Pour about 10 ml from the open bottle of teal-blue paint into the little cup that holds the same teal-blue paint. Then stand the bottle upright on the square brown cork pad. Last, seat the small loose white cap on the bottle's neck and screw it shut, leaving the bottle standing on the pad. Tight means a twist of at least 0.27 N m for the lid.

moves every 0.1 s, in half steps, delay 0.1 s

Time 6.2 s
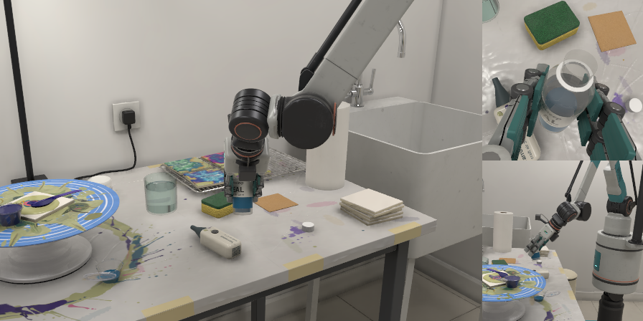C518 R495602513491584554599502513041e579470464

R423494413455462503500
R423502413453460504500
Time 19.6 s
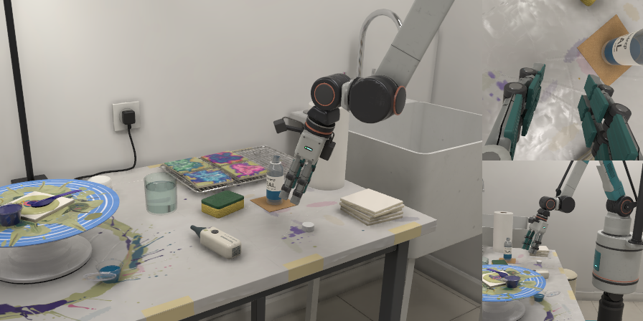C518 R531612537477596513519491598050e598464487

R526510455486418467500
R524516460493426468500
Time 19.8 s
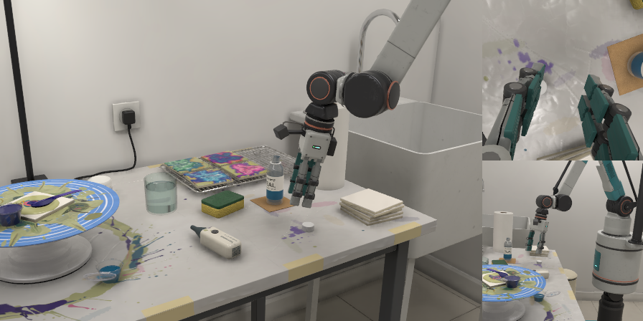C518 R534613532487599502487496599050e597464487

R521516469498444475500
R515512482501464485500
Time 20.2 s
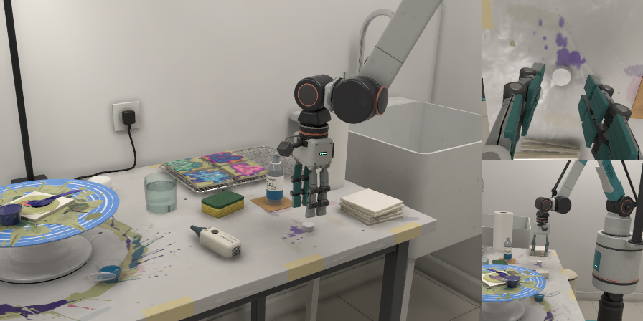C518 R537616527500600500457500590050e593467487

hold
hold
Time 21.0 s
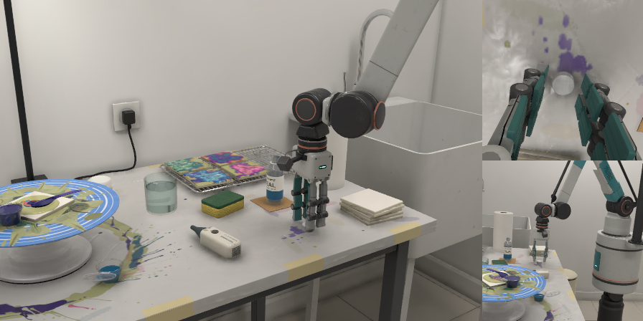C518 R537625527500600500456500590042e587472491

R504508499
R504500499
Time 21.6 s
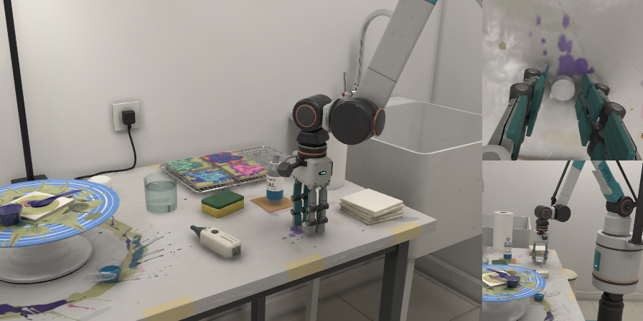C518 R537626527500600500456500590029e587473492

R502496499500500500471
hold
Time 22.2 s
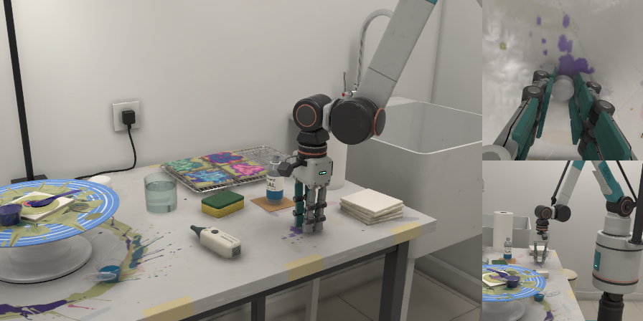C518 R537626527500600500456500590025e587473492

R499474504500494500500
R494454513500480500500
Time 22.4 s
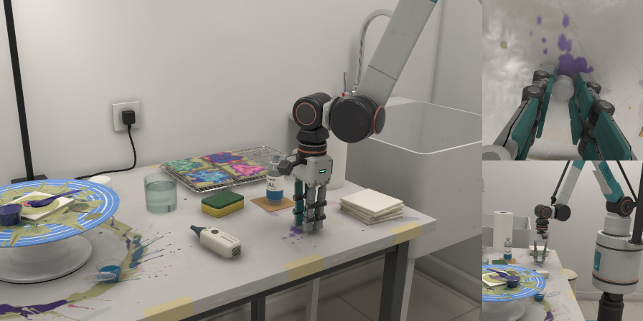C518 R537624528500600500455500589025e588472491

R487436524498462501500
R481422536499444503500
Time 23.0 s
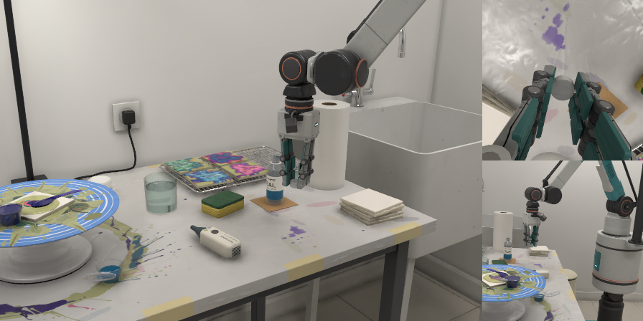C518 R529600542500600498406501535025e598464488

R470448572501412502500
R472460578501412502500
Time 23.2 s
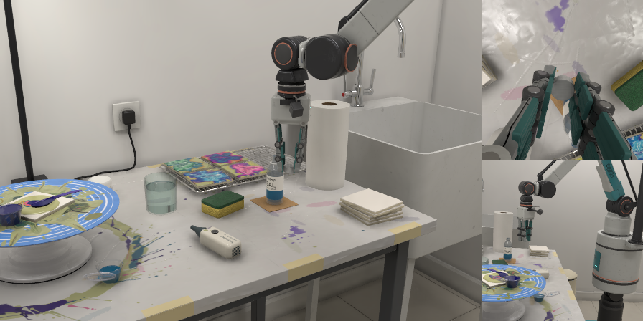C518 R525594550500600498400501502025e598465489

R477474578503416501500
R483490567503432501500
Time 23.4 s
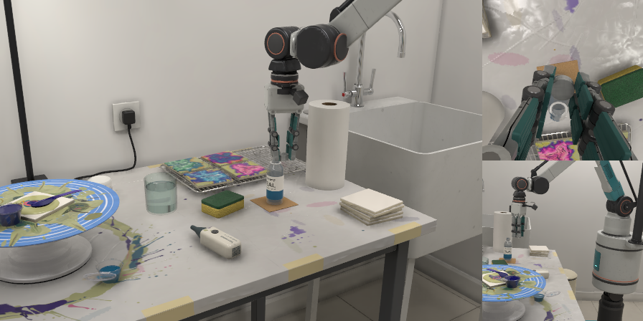C518 R522592559501600498404500470025e597467493

R489502553503448501500
R494506532503468501500
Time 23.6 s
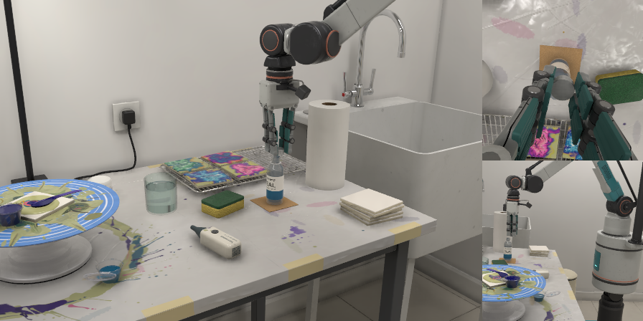C518 R521592565501600499413500452025e595470496

R499506515503486501500
hold
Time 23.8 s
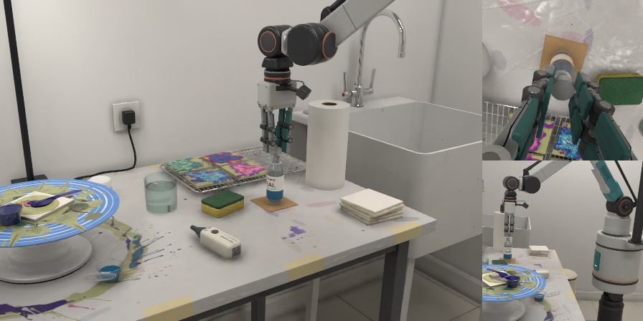C518 R520593567501600500416500446025e594471497

hold
hold
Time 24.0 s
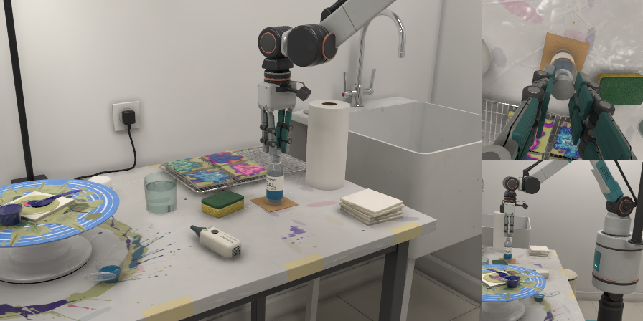C518 R520593567501600500416501446025e594471497

R502500499
R502504499
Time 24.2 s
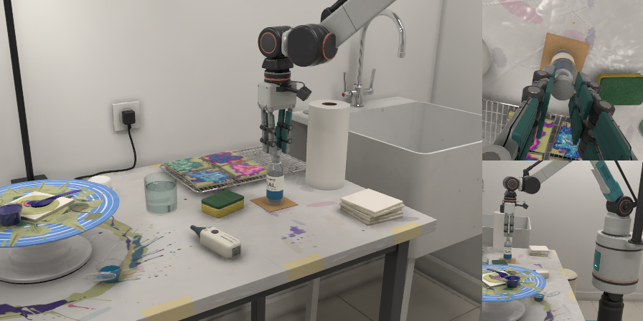C518 R520593567501600500416501446025e594471497

R502508499
R504510499499500503500
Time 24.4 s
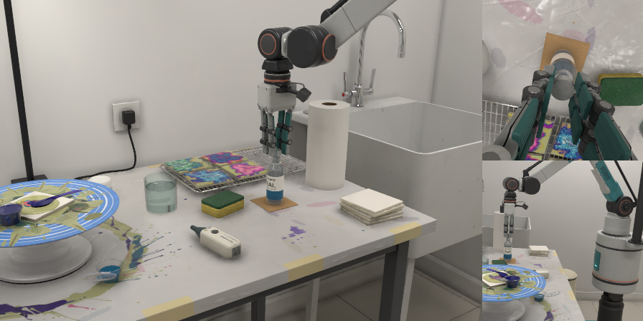C518 R520595567501600500416501446025e594471497

R504510499
R503510501
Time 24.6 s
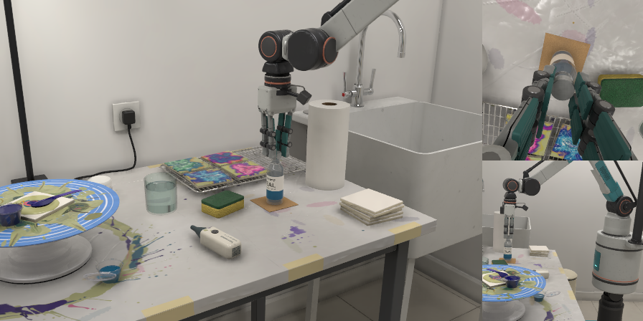C518 R520596567499600500416499446025e594472498

R503508501
R502504499
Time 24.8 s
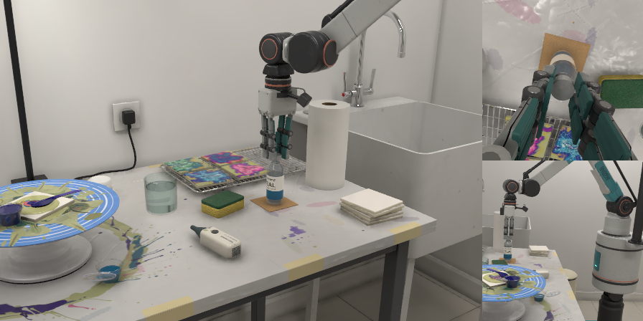C518 R520597567500600500416499446025e593472498

hold
hold
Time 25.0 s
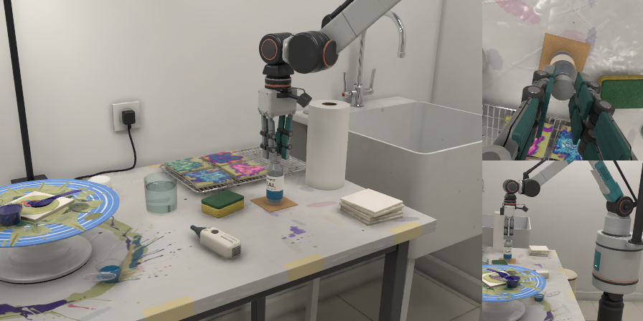C518 R520597567500600500416500446025e593472498

hold
hold
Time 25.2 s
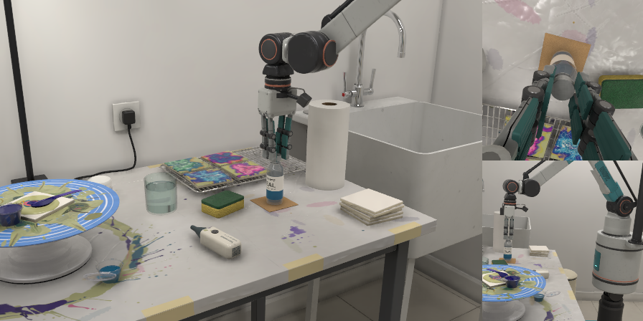C518 R520597567500600500416500446025e593472498

hold
hold
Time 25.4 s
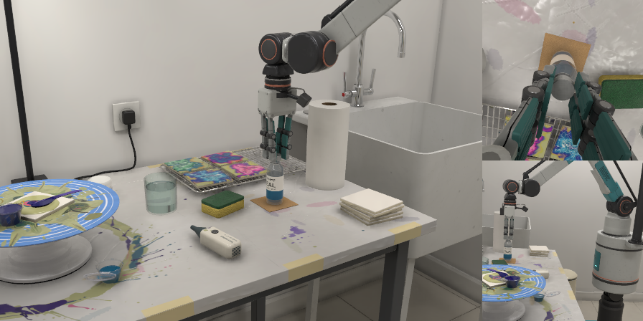C518 R520597567500600500416500446025e593472498

R502504499500544500500
R502506499500588500500
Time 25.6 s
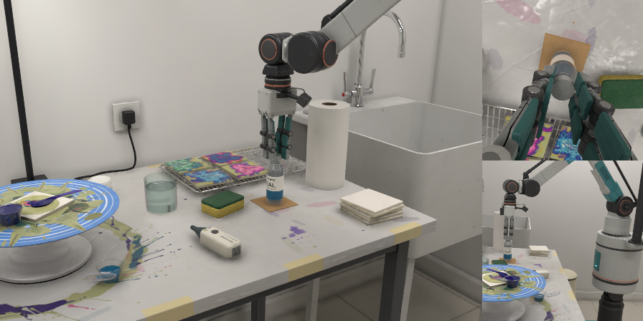C518 R520597567500600500409500458025e593472498

R502506499500604500500
R502506499500606500500
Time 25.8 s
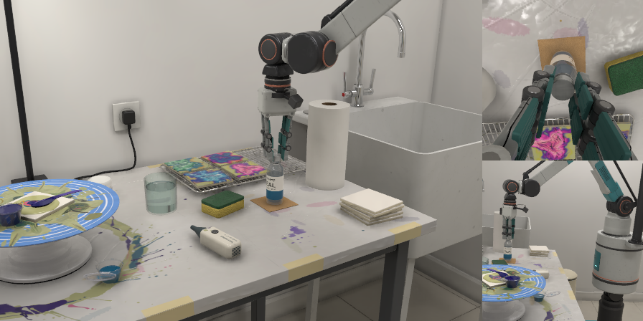C518 R520597567500600500400500496025e593473498

R502506499500606500500
R502506499500606500500
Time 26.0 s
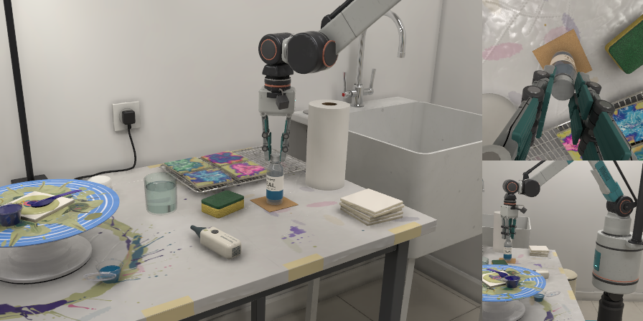C518 R520597567500600500406500535025e593473498

R502506499500606500500
R502506499500606500500
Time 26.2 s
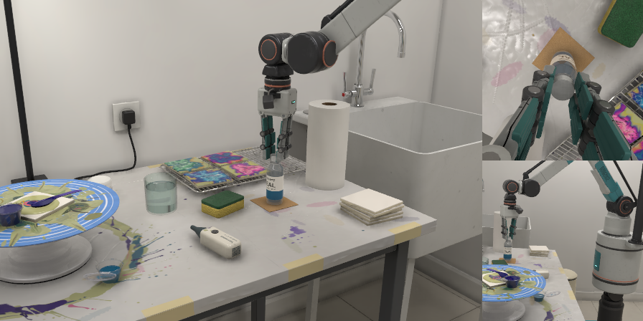C518 R520597567500600500427500568025e593473498

R502506499500606500500
R502506499500606500500
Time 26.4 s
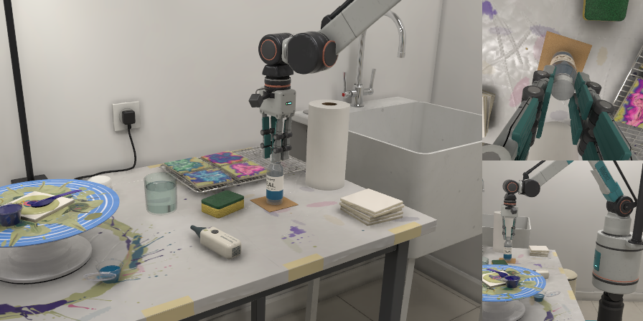C518 R520597567500600500460500591025e593473499

R502508499500606500500
R502508499500606500500
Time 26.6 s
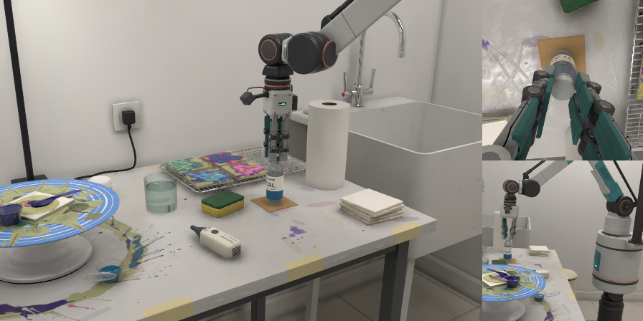C518 R520597567500600500498500600025e593473499

R502508499500606500500
R503508501500606500500
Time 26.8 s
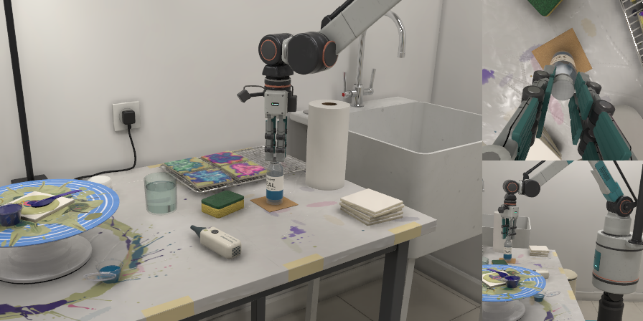C518 R520597567500600500537500593025e593473499

R503508501500606500500
R502508499500606500500
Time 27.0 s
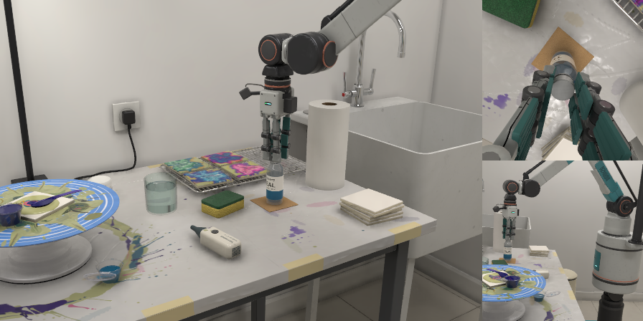C518 R520597567500600500570500571025e593473499

R502508499500606500500
R502508499500606500500
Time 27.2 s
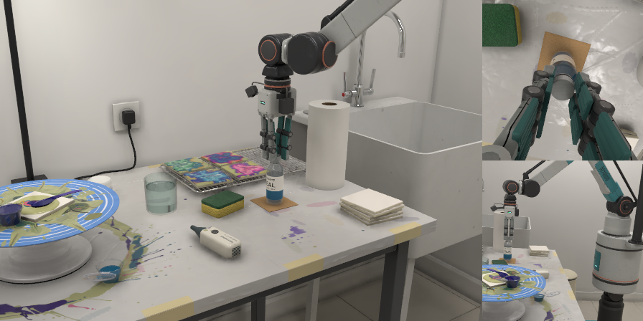C518 R520598567500600500592500538025e593473499

R503508501500606500500
R503508501500606500500
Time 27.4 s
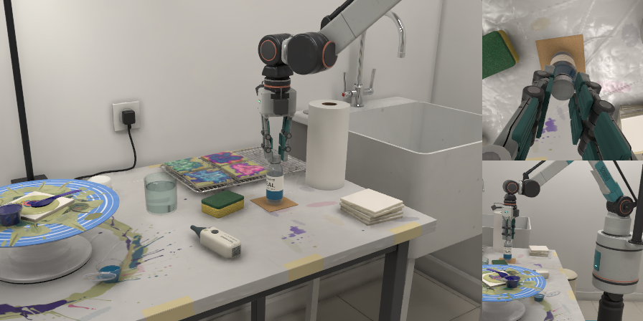C518 R520598567500600500600500499025e593473499

R503508501500606500500
R504506499500598500500
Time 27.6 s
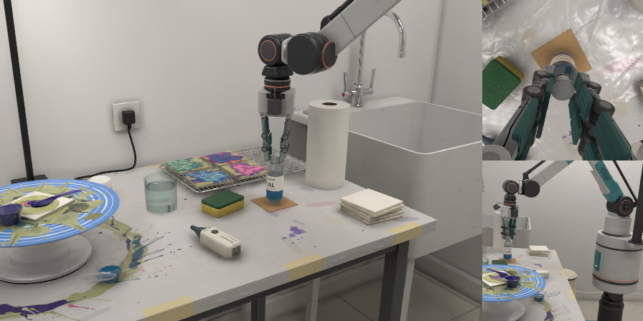C518 R520598567500600500592500460025e593473499

R504504499500562500500
R504500499500522500513
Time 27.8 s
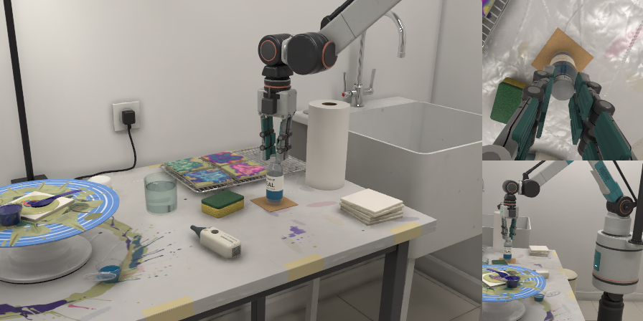C518 R520598567500600500579500438025e593473499

R504498499
R504498499500502500500
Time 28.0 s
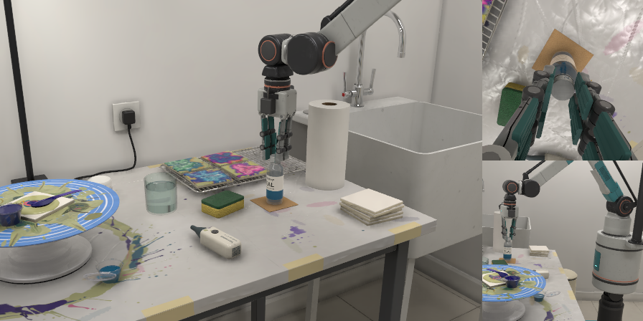C518 R520598567500600500578500437029e593473499

hold
R502494499
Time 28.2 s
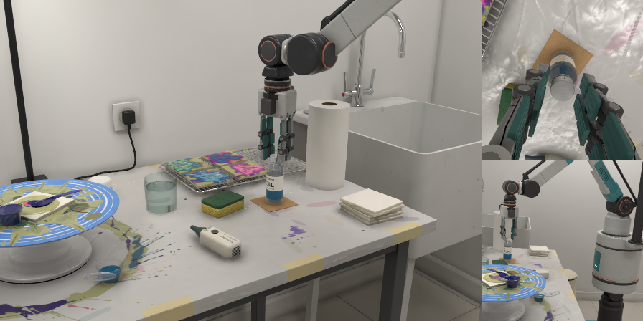C518 R520598567500600500577500437038e593473499

R502486499
R502478499
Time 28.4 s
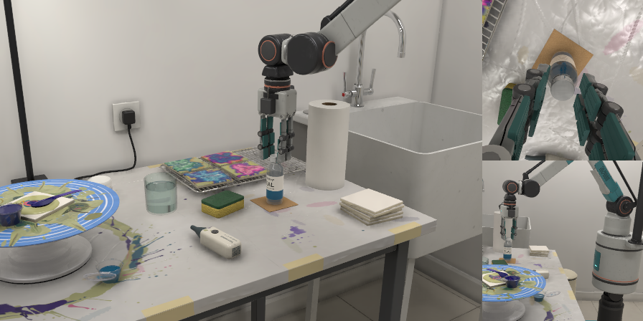C518 R520597567500600500577500437038e593472498

R504482499
R502490499500500500476
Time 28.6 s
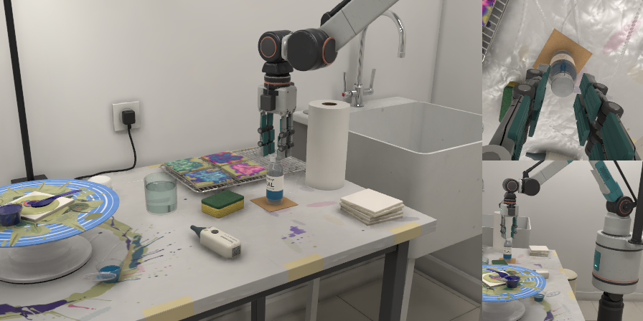C518 R520595567500600500577500437038e594471498

hold
R502496499
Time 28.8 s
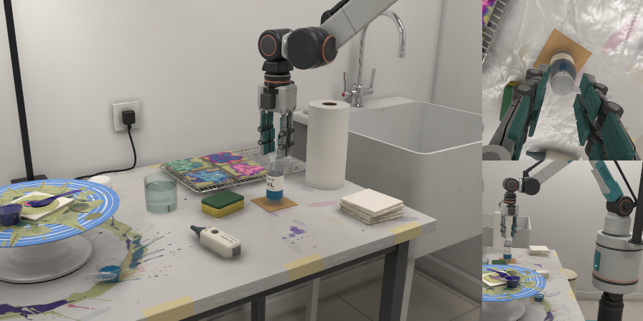C518 R520595567500600500577499437038e594472498

hold
hold
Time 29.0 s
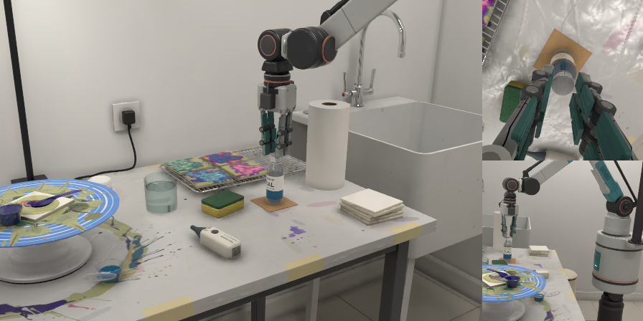C518 R520595567501600500577499437014e594471498

hold
hold
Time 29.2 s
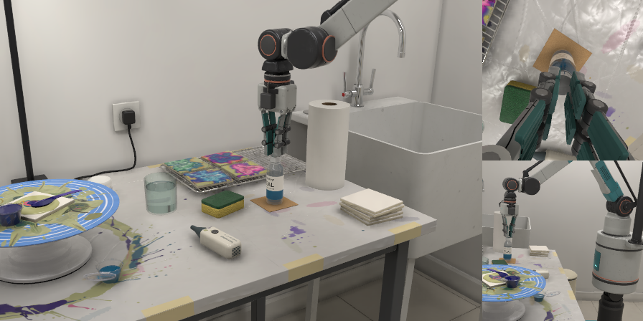C518 R520595567500600500577500437014e594471498

R504504499
R504512499
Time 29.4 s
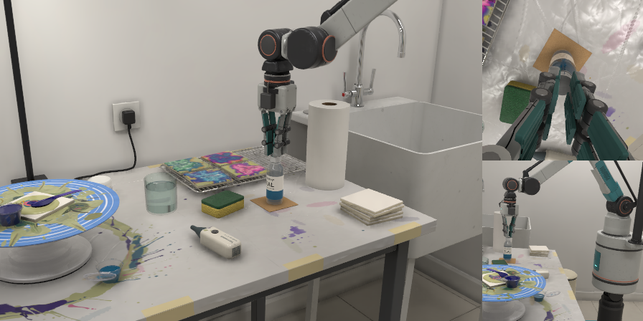C518 R520595567500600500577500437014e594472498

R502516499
R502524499
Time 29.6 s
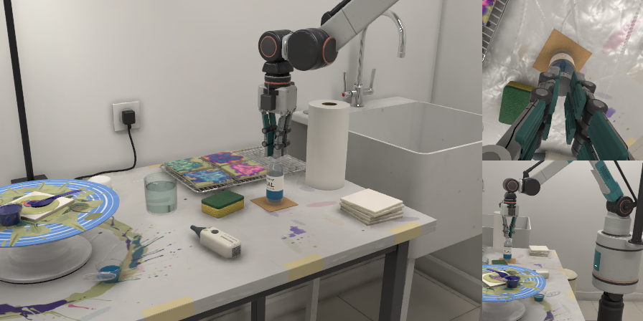C518 R520595567500600500577500437014e593472498

R503532501
R501540502500502500500
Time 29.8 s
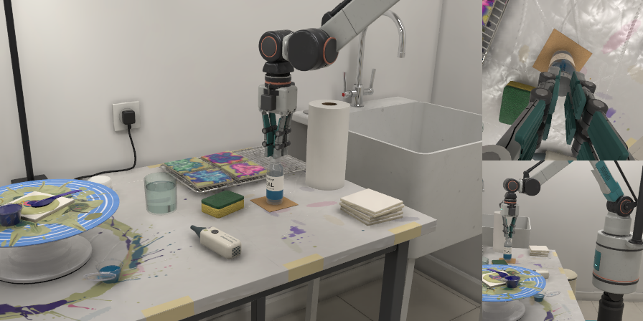C518 R520595567500600500577500437014e593472498

R501542502499520498500
R501542502497544499500
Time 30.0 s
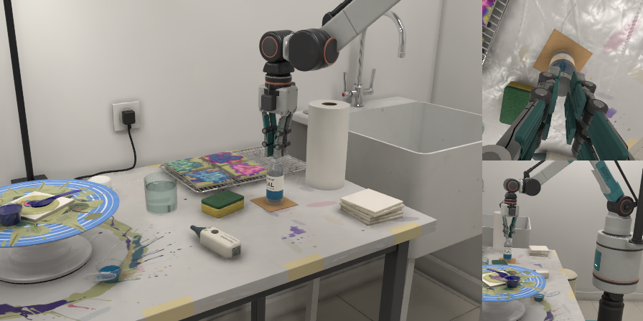C518 R520596567500600501573501432014e593472498

R501542502497564499500
R501542502497576499500
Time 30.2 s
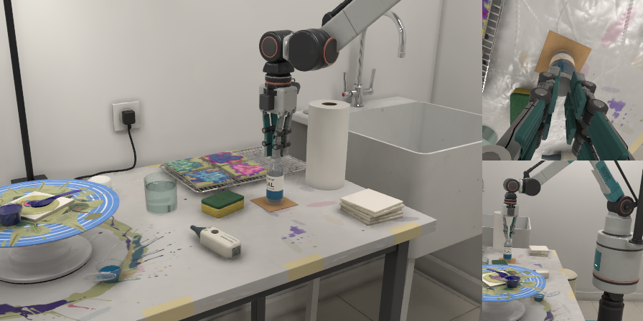C518 R520596567500600500556500417014e593472498

R501540502499572498500
R500540500499558498500
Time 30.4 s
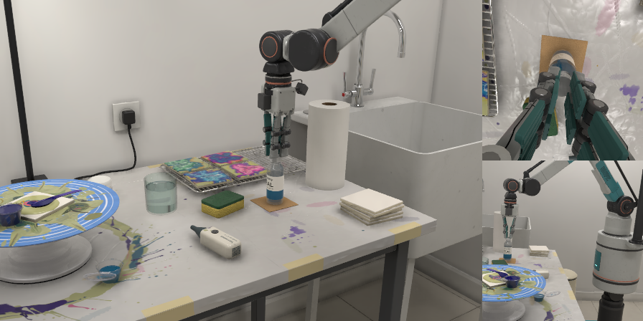C518 R520596567500600500532500405014e593472498

R500540500497536499500
hold
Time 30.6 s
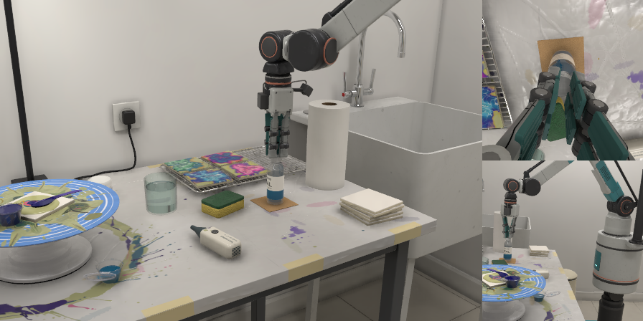C518 R520596567500600500519500402014e593472498

hold
hold
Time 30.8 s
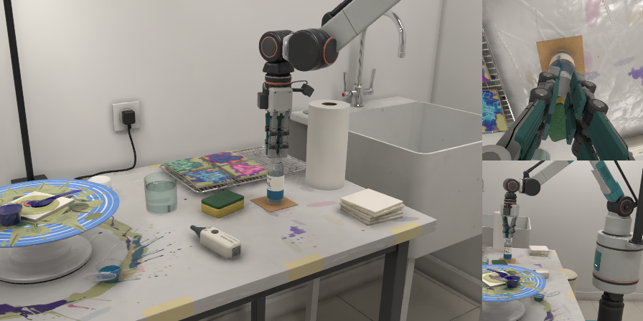C518 R520596567500600500518500402014e593473498

hold
hold
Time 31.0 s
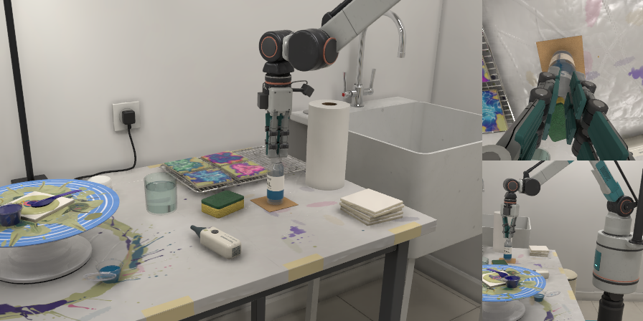C518 R520596567500600500518500402014e593473498

hold
hold
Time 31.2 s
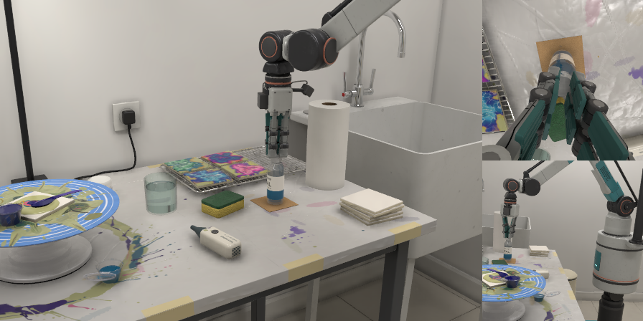C518 R520596567500600500517500402014e593473498

hold
hold
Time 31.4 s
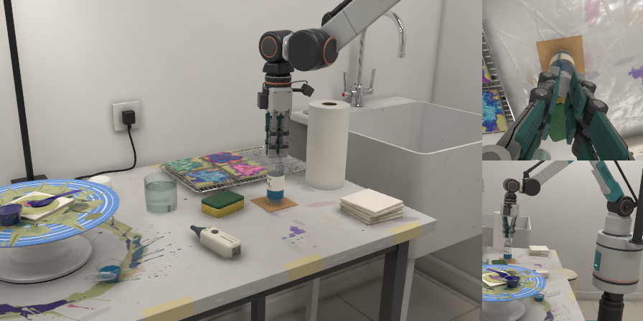C518 R520596567500600500517500401014e593473498

hold
hold
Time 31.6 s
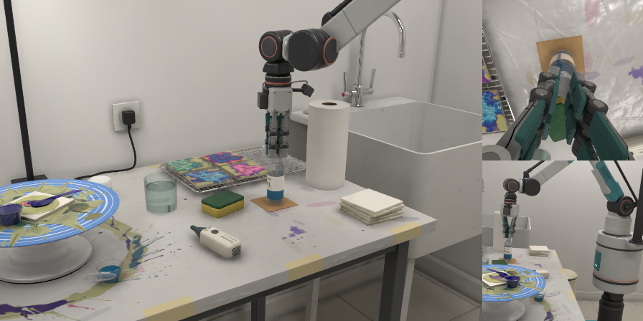C518 R520596567500600500517500401014e593473498

hold
hold
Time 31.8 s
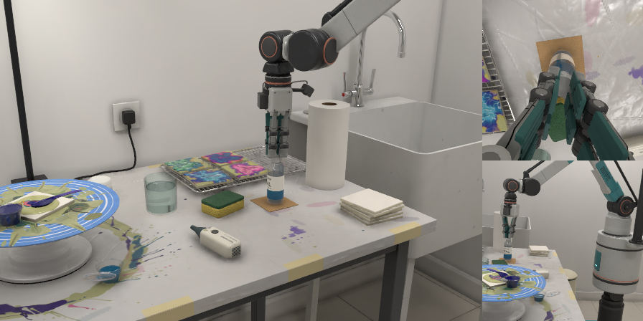C518 R520596567500600500517500401014e593473498

hold
hold
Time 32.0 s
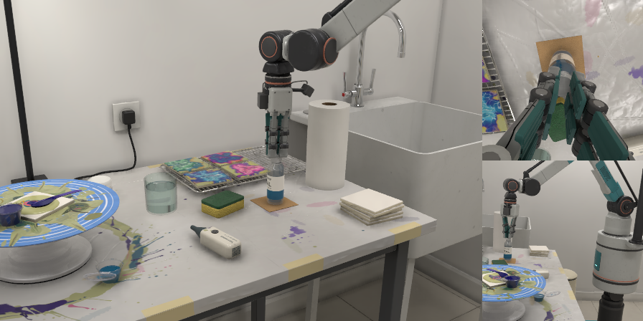C518 R520596567500600500517500401014e593473498

hold
hold
